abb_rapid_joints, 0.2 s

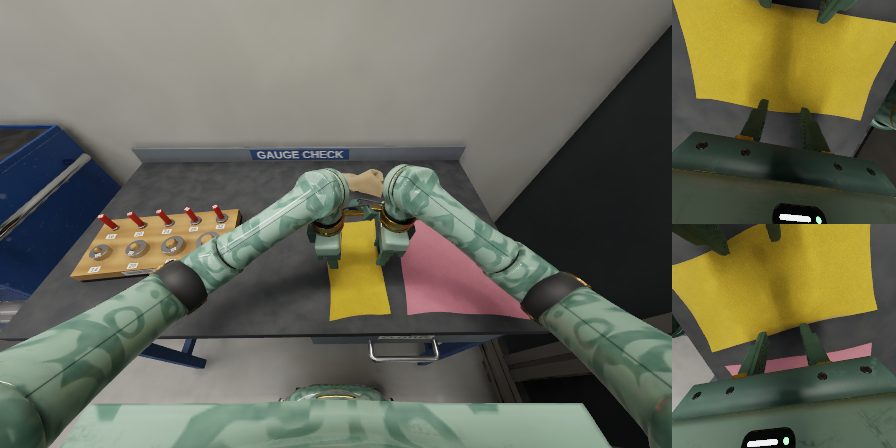R joints 49 25 -50 108 105 -137 24, 436 -108 869, 0 10 -100, 100 -3 0, 43. L joints 52 8 -57 98 100 -139 28, 427 4 867, -1 -9 -100, -100 5 0, 43. Torso joints 314. Base. Head 0 52. Camera 151 0 1343, 62 0 -79, 0 -100 0
T_ROB_R: MoveAbsJ [49.1,24.8,-50.4,108.1,104.9,-137.2,23.9], vmax, fine, tool0;
T_ROB_R: g_MoveTo 43.5;
T_ROB_L: MoveAbsJ [52.1,8.5,-56.6,98.5,100.3,-139.4,27.7], vmax, fine, tool0;
T_ROB_L: g_MoveTo 42.5;
Set_torso [313.9];
Set_base [0.0,0.0,0.0];
Set_head [-0.1,51.9];

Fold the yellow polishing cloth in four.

T_ROB_R: MoveAbsJ [47.9,23.3,-51.0,106.7,102.0,-136.9,24.6], vmax, fine, tool0;
T_ROB_L: MoveAbsJ [51.1,7.4,-57.2,96.9,98.0,-139.0,25.2], vmax, fine, tool0;
Set_base [-0.1,-0.1,0.0];
